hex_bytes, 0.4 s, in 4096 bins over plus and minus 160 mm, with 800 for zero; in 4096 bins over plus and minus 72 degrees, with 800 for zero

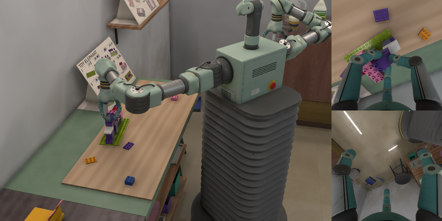R 584 817 2016, 0 100 0, -98 0 -21, 142, tips 0 -82 147, 71 41 147, -71 41 147. L -285 925 1468, -2 99 -13, -14 -13 -98, 23, tips 0 14 144, 20 -9 145, -21 -9 146. Base. Camera 1056, -1 52 85, 100 3 0

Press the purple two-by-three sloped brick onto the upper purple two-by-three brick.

80080080080080080000080080080080080080080080080080A7EB80B800800800F13800800800800800800800800800800800800
